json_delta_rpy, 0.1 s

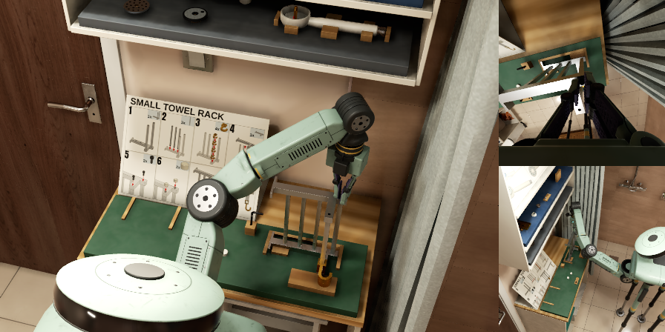R 722 -261 281, 1 0 -100, -26 -97 0, 7. Base. Camera -354 -265 1375, 71 15 -69, 22 -97 1

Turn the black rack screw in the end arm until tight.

{"arm": {"position": {"x": 1.2, "y": 1.2, "z": 0.0}, "rotation": {"roll": 0.0, "pitch": 0.0, "yaw": -11.9}, "grip": 0.00}}
